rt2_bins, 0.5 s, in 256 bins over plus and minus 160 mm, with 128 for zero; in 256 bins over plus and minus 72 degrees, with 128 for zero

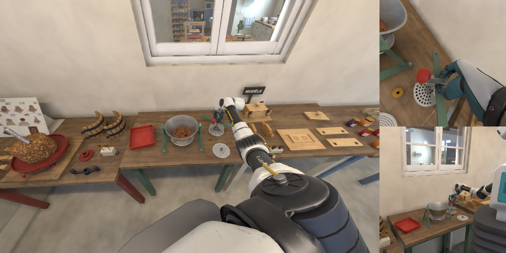R 549 -542 127, 0 1 -100, 100 -1 0, 17, tips 15 32 124, 24 64 125, 6 64 125, -10 43 56, -22 42 51. Base. Head -29 47. Camera 62 -42 760, 60 -33 -73, -48 -87 0

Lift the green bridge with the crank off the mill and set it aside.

0 129 128 114 128 127 128 249 128 128 128 128 128 128 128 128 128 128 128 128 128 128 128 128 128 128 128 128
